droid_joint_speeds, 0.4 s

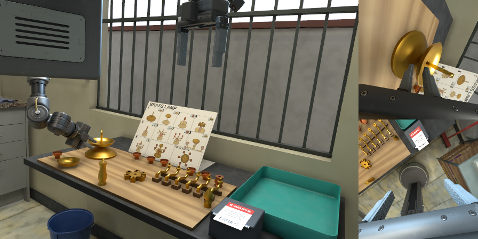R joints 122 27 -92 140 -75 28 -154, 350 -165 466, 0 0 -100, 0 -100 0, 110. L joints 28 67 -118 102 69 -47 -12, 351 542 79, 74 35 -58, 53 24 82, 21. Torso joints 930. Camera -21 -609 437, 59 79 -18, 81 -59 8

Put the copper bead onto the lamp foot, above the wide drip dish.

[-0.01, 0.00, 0.00, 0.00, 0.00, -0.01, 0.00, 0.00, -0.31, 0.08, 0.24, 0.31, 0.33, 0.06, -0.45, 0.81, 0.003]
